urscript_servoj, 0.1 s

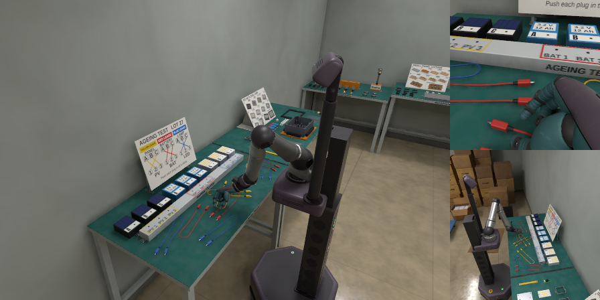R joints -68 54 -34 134 -11 -52 87, 397 267 39, 5 60 -80, 100 -9 -1, 11, tips 15 28 125, 16 65 125, 6 44 75, -10 40 66, -22 39 59. Torso joints 687. Base. Camera -279 1302 1040, 46 -75 -47, -85 -52 0
servoj([-1.1814, 0.9444, -0.5991, 2.3363, -0.1845, -0.9161, 1.5148])
rq_move(225)
set_thumb([0.015, 0.028, 0.125])
set_index([0.016, 0.065, 0.125])
set_middle([0.006, 0.044, 0.075])
set_ring([-0.010, 0.040, 0.066])
set_little([-0.022, 0.039, 0.059])
set_torso([0.687])
set_base([0.000, 0.000, 0.0000])

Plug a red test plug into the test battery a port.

servoj([-1.1760, 1.0120, -0.5735, 2.2836, -0.1494, -0.9329, 1.5160])
set_thumb([0.015, 0.027, 0.125])
set_index([0.015, 0.065, 0.125])
set_ring([-0.010, 0.040, 0.065])
set_little([-0.021, 0.039, 0.059])
set_base([0.000, 0.000, 0.0001])
